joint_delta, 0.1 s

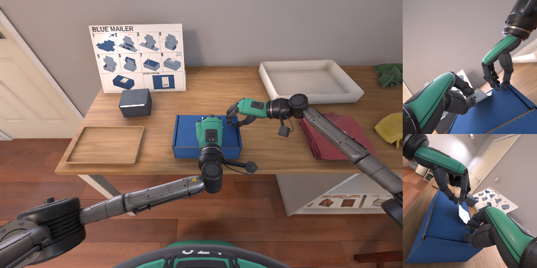R joints 35 39 -40 79 105 -51 -70, 532 -117 97, 15 40 -90, 33 84 43, 3, tips 15 39 124, 21 57 125, 4 57 126, -13 57 121, -28 59 110. L joints 31 18 -75 101 -50 -74 85, 487 -39 131, 72 2 -70, -70 1 -72, 0, tips 15 -40 124, 24 -51 125, 7 -52 125, -10 -43 56, -22 -41 51. Torso joints 316. Base. Head 0 49. Camera 101 0 585, 62 0 -79, 0 -100 0

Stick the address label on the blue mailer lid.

R498496499492500499493512t498487502i500500500m500500500r500500500l500500500 L497502484494500493515500t502490496i499505498m499504498r500500500l500500500 B500500500 E500499
